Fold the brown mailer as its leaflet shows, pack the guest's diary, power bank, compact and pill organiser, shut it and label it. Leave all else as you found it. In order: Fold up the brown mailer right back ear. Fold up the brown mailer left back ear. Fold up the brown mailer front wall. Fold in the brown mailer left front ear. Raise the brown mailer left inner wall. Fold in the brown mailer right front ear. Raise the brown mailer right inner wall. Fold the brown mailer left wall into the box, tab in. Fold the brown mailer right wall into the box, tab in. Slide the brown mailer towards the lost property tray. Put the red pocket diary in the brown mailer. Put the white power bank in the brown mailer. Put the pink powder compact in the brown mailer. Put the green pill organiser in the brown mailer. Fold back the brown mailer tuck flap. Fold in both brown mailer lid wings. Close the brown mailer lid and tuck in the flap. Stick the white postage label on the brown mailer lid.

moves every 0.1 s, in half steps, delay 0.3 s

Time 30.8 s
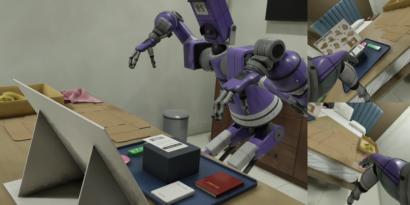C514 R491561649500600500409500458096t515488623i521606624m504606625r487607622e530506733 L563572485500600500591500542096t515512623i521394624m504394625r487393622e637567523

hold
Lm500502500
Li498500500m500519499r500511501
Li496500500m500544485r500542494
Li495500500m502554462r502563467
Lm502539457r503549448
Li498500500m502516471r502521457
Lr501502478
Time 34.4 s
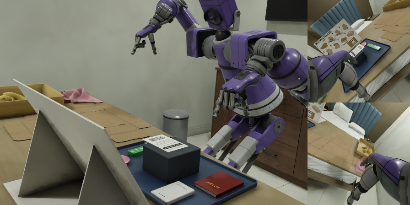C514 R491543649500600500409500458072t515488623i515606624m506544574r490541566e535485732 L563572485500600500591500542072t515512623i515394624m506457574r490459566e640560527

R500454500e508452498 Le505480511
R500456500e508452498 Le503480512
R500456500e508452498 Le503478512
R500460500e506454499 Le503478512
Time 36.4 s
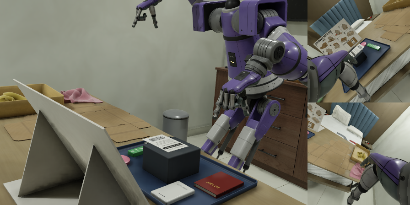C514 R491512649500600500409500458072t515488623i515606624m506544574r490541566e540448729 L563572485500600500591500542072t515512623i515394624m506457574r490459566e643543536

R500498500 B511496506
B524492513
B539487521
B550483527
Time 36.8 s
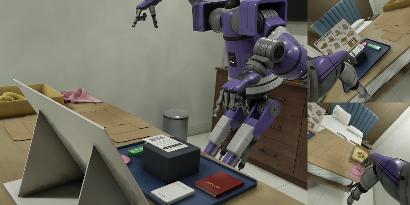C514 R491512648500600500409500458072t515488623i515606624m506544574r490541566e539448729 L563572485500600500591500542072t515512623i515394624m506457574r490459566e643543536

B557480531
B558480532
B557481531
B550484527
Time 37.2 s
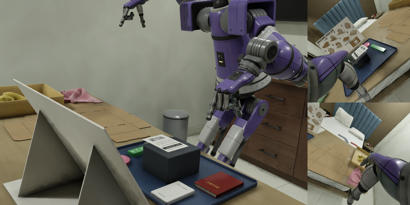C514 R473512639500600500412500452072t515488623i515606624m506544574r490541566e520448723 L556572480500600500588500548072t515512623i515394624m506457574r490459566e634543537

B540486522
B527491515
B512496507
hold
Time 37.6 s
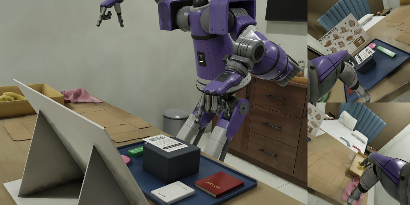C514 R450512624500600500416500445072t515488623i515606624m506544574r490541566e490448712 L546572473500600500583500555072t515512623i515394624m506457574r490459566e619543536

hold
hold
hold
hold
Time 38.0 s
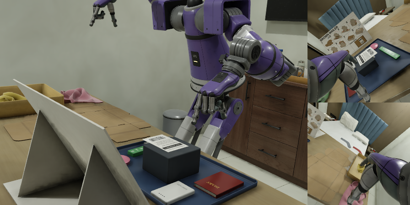C514 R446512621500600500418500443072t515488623i515606624m506544574r490541566e480448708 L545572472500600500582500557072t515512623i515394624m506457574r490459566e615543536

hold
hold
hold
hold
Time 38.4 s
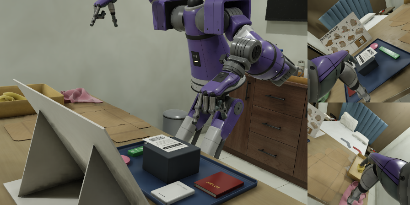C514 R446512621500600500418500443072t515488623i515606624m506544574r490541566e481448708 L545572472500600500582500557072t515512623i515394624m506457574r490459566e615543536

R498500501
R495498504498502501500
R485496511496504502500
R472496520494506501500
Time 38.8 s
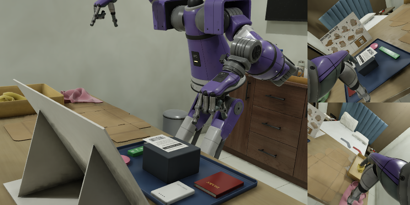C514 R446512621500600500418500443072t515488623i515606624m506544574r490541566e481448708 L545572472500600500582500557072t515512623i515394624m506457574r490459566e615543536

R459496530492510502500
R448498540490512502500
R441502549489514501500
R435510559487518501500
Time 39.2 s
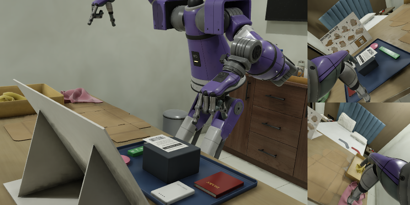C514 R442511624499600497416498446072t515488623i515606624m506544574r490541566e480450711 L545572472500600500582500557072t515512623i515394624m506457574r490459566e615543536

R431520565487518500500
R430534568487518500500
R431552565488518497500
R438570560487516495500
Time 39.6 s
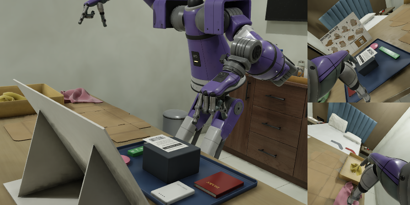C514 R429512634497599488410493456072t515488623i515606624m506544574r490541566e479460720 L545572472500600500582500557072t515512623i515394624m506457574r490459566e615543536

R444588550488514493500e485614529
R453604533491510491500e482620517
R462622513495508489500e477630502
R475630489497504488500e472632482
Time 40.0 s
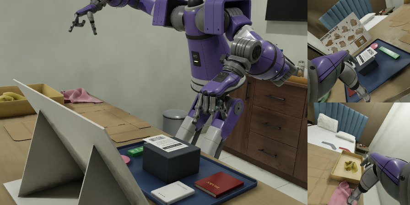C514 R416524647499598478406492468072t515488623i515606624m506544574r490541566e478479730 L545572472500600500582500557072t515512623i515394624m506457574r490459566e615543536

R487632467500500487500e471626467
R497630446505498487500e466618445
R506622429510496489500e465610430
R512608413515494491500e463598416
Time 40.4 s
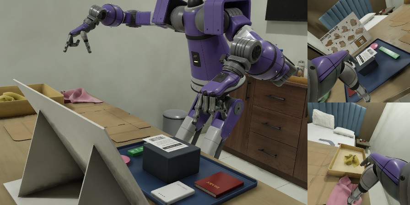C514 R409549648507596474404499472072t515488623i515606624m506544574r490541566e473505731 L545572472500600500582500557072t515512623i515394624m506457574r490459566e615543536

R517588404519494493500e464582404
R521568398522494499500e463566393
R523550394526492503500e465550388
R523530394526492508500e468536385
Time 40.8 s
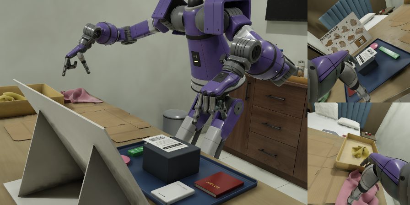C514 R411573633516597482405510469072t515488623i515606624m506544574r490541566e466528717 L545572472500600500582500557072t515512623i515394624m506457574r490459566e615543536

R522510401526492512500e474520388
R522500406525492515500e479510393
R520488416521494517500e484500404
R521482422517494518500e489494410
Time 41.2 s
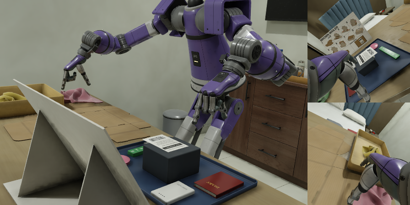C514 R415582612514599500407513466072t515488623i515606624m506544574r490541566e459539694 L545572472500600500582500557072t515512623i515394624m506457574r490459566e615543536

R520476433516494519500e493490424
R515478447514496516500e495488436
R513480456510498513500
R508482470508498512500
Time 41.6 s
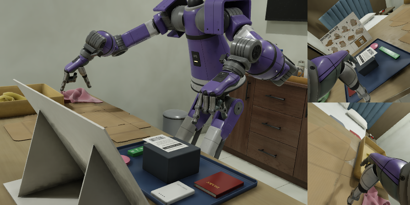C514 R419580595501599515407507463072t515488623i515606624m506544574r490541566e455540673 L545572472500600500582500557072t515512623i515394624m506457574r490459566e615543536

R507488481
R503494492
hold
hold
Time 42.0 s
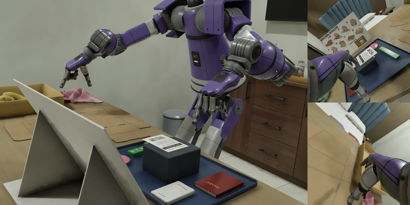C514 R421575588491597522408501462072t515488623i515606624m506544574r490541566e455538662 L545572472500600500582500557072t515512623i515394624m506457574r490459566e615543536

L472502520499496498500t500499500i500501500
R498504501501500502500t500503501i500498501 L442504540498494496500t500494502i500506502
R489518496507506501500t500508502i500492502 L418506556497492495500t500491501i500509501
R478538490513512499500 L412506561497490495500t500492501i500508501
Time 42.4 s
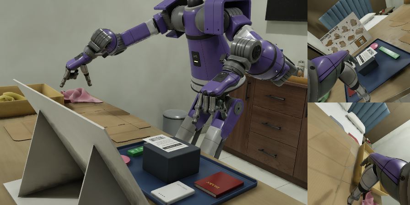C514 R422575587491597522408501462072t515488623i515606624m506544574r490541566e455537661 L545572472500600500582500557072t515512623i515395624m506457574r490459566e615543536

R470552483518516496500t500513503i500489503m500500499r500500499 L406508564497488495500i500505500e443522487
R464562484521518497500t500500499i500504499m501500500r500499500 L406508564497488495500t500497500i500503500e430530491
R462568485519516498500t500500499i500504498m500500501 L406506564497490495500t500487501i500513501m500500498r500500498
R464572488515512500500m500500501 L404506565498490496500t500498500i500503500m501500500r500501500
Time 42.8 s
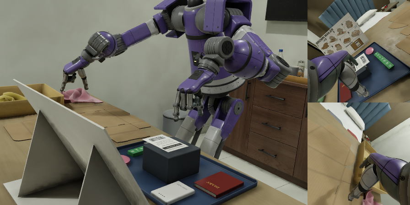C514 R419580586493596529406503467059t515495625i515594627m506544574r490541566e456538657 L528573484504600498578498562057t515503625i515404625m506457574r490459566e610544534

R472564493507506501500t500502499i500498499 L406508564498490496500t500502499i500496499m500500501
R481552498503502501500t500512501i500489501m500500499r500501499 L405510566497490495500i500493499r500500501
R489530501t501529500i501472501m500500497r500500497 L409514569497488495500
Rt500498500i500502500m500500499r500501500 L412520572497488495500
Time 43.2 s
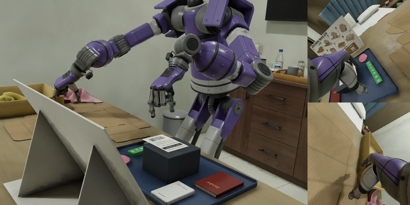C514 R412594584499591541403509478058t515497625i515596626m506544575r490540566e461538642 L509574497508600498573496568048t515497625i515411626m507457574r490460566e594550532

Rm500500501r500500501 L415526573499486494500
Rt499484499i499515498 L419532573499486494500
L422536574497486495500
L424540573497486493500
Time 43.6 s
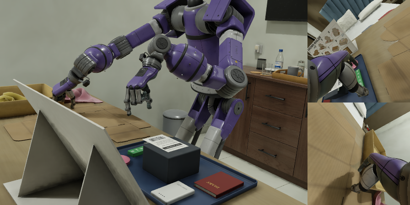C514 R410599584499591542403509478040t516510626i516585627m506544573r490540565e463539638 L490578511512599497567494574054t515500624i515406625m506457574r490460566e573556535

L428550564497488495500
L437564554500490496500
L460568528499494498500
L479562507
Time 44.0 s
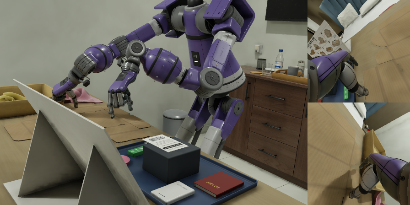C514 R410599584499591541403508478055t515499625i515594625m506544574r490540566e463539638 L474585526518598497558492581054t515500624i515406625m506457575r490460566e554560544

L494540496
L501516497
hold
hold
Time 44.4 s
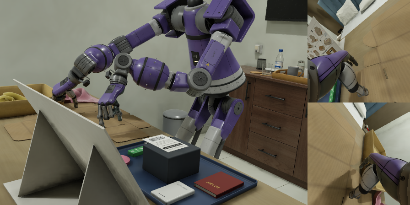C514 R410599584499591541403508478055t515499625i515594625m506544574r490540566e463539638 L466598531520598497555491583054t515500624i515406625m506457575r490460566e545561552

hold
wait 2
R499518498 L498518496
R498534496500502500500 L497534495
R502536495 L499536498
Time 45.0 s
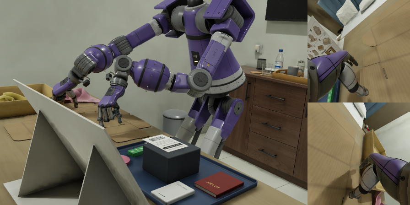C514 R410599584499591541403508478055t515499625i515594625m506544574r490540566e463539638 L467599531519598497555492583054t515500624i515406625m506457575r490460566e546562553

R507522492 L504522503
R517512490 L511512508
R525510484 L518512509
R534508482i503497501 L529510504503500496500i500503501e524506491
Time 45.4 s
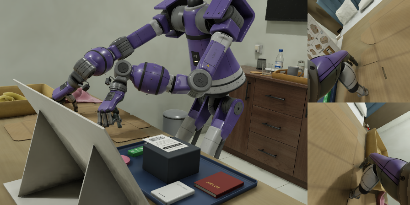C514 R410604583499591542403509479055t515499625i515594625m506544574r490540566e465540635 L466604530519598497555491583054t515500624i515406625m506457575r490460566e546563554

R540506486501498497500 L539508499i500506502
R548506489i504494502 L550508494503498496500i500507502
R552506489501498497500i505493502e501512511 L557508493i500508502
R550506490i505491502e502510508 L554510492i500509501
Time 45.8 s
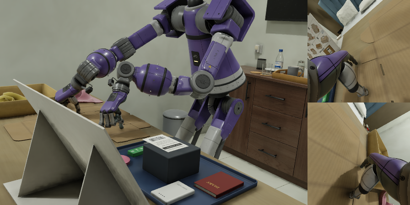C514 R414605580498591541402507479057t515499625i512598624m506544574r490540566e467541633 L469605532518598496555493583057t515500624i515400624m506457575r490460566e549564553

R541506494i505490503 L543510493i500509501
R527506496500498496500i504489502 L529510495505496496500i500509501
hold
R504508500i503489502 Li500508501
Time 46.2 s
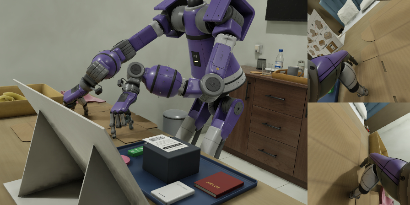C514 R423605578497591541403506478057t515499625i514599624m506544574r490540566e468543635 L478605530517598496555494583056t515500624i515402625m506457575r490460566e559566551

R504508500502500495500i503490502
Ri503489502
hold
Li501509501
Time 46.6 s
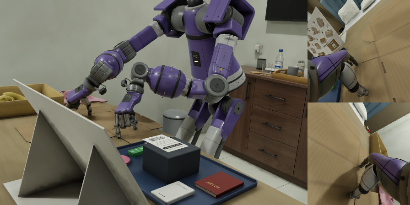C514 R425605577496591541403506478056t515499625i515596625m506544574r490540566e468544636 L481604530517598496554494584055t515500624i515404625m506457575r490460566e561567550

Ri503489501
Ri503488501 B499500500
L505510502i500509501 B490500500
B475500500
B462500500
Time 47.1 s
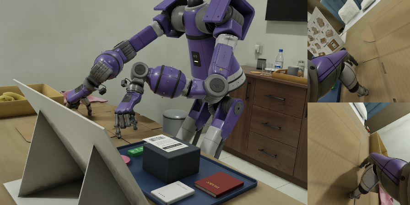C514 R425605577496591541403506478055t515499625i515595625m506544574r490540566e468544636 L481604530517598496554494584055t515500624i515405625m506457575r490460566e561567550

Li501510502 B458500500
Ri503488502 Li501510502 B465500500
B483500500
Ri501493501
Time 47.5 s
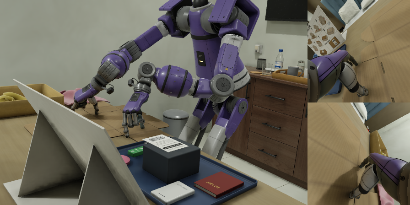C514 R435605583496591541403506477055t515499625i515595625m506544574r490540566e475544640 L490604536518598496554493584055t515500624i514405625m506457575r490460566e568566555

Ri501495501
Ri501499500 Li502502500
Ri502504500 Li503497500
Ri502506500 Li504495500
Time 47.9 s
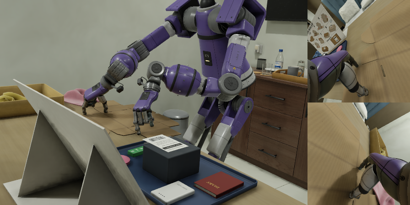C514 R441604587497591541403506478050t515499625i515585626m506544574r490540566e483544646 L496604540518598496554493584051t515500624i513413626m506457575r490460566e576567561

Ri502506500 Li504495500
Ri503508499 Li504493500
Ri503510499 Li504492500
Ri503511499 Li504491499
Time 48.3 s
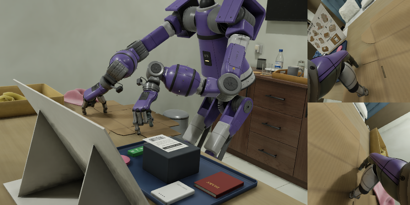C514 R441604587497591541403507478051t515499625i515586626m506544574r490540566e482544645 L496604540518598497554493584051t515500624i514413626m506457575r490460566e576567560

Ri503511499 Li504491499
R496502497500500500500i503512499 L496502497500500500500i504491499
Ri503511499 Li503492499
R497502499i502507499 Li501495499
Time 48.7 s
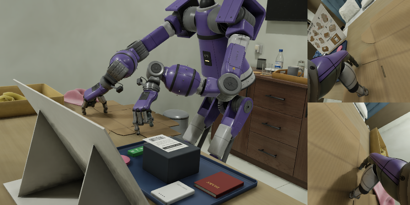C514 R441604587497591541403507478052t515499625i515589626m506544574r490540566e482544645 L497604540518598497553493584052t515500624i515410626m506457575r490460566e576567560

Ri501503499 Li500499500
R501502502i500500499 Li500501500
Li498503500
Ri499497500 Li497504500
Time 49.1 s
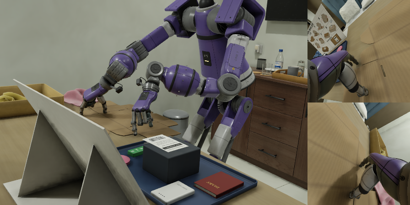C514 R440604587496591541403506478058t515499625i517600625m506544574r490540566e482544645 L496604539518598496553494584057t515500624i518401625m506457575r490460566e576567560

Ri499496501
Ri499496501
Ri499496501
hold
Ri499497501
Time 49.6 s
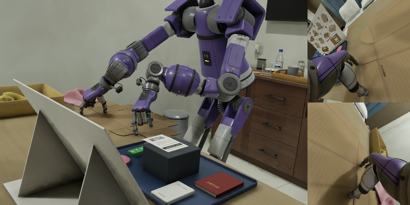C514 R440604587497591541403507478057t515499625i516598624m506544574r490540566e482544646 L496604539518598496553493584055t515500624i515405625m506457575r490460566e576567560

Ri500497501
R500500500t500501500 L500500500i500501500
R496480497t500505499i501500500 L497480499t500505500i500495500
R492456497499498498500t500508495i500501500 L494454501500502500500
